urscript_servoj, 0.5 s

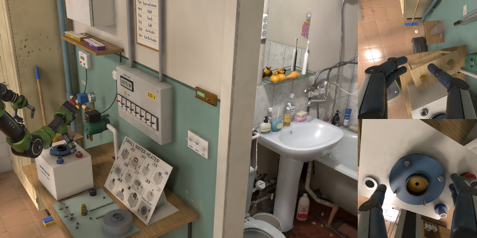R joints -27 28 73 40 -95 101, 552 95 229, 0 0 -100, 36 -93 0, 126, tips 0 -75 145, 12 74 147, -12 74 147. L joints 33 6 111 37 -75 121, 550 440 296, 31 14 -94, 87 -44 22, 42, tips 0 30 146, 12 -28 146, -12 -29 147. Torso joints 816. Base. Camera -408 -1610 1207, 68 62 -40, 67 -74 1
servoj([-0.4636, 0.4897, 1.2748, 0.7006, -1.6531, 1.7656]) # right
rq_move(0) # right
set_thumb([0.000, -0.075, 0.145]) # right
set_index([0.012, 0.074, 0.147]) # right
set_middle([-0.012, 0.074, 0.147]) # right
servoj([0.5741, 0.1062, 1.9384, 0.6428, -1.3153, 2.1053]) # left
rq_move(171) # left
set_thumb([0.000, 0.030, 0.146]) # left
set_index([0.012, -0.028, 0.146]) # left
set_middle([-0.012, -0.029, 0.147]) # left
set_torso([0.816])
set_base([0.000, 0.000, 0.0000])

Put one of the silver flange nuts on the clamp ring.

servoj([-0.4642, 0.5054, 1.3518, 0.7067, -1.7266, 1.8276]) # right
set_index([0.012, 0.073, 0.146]) # right
set_middle([-0.012, 0.073, 0.146]) # right
rq_move(170) # left
set_thumb([0.000, 0.030, 0.145]) # left
set_index([0.012, -0.029, 0.146]) # left
set_base([0.000, 0.000, -0.0001])
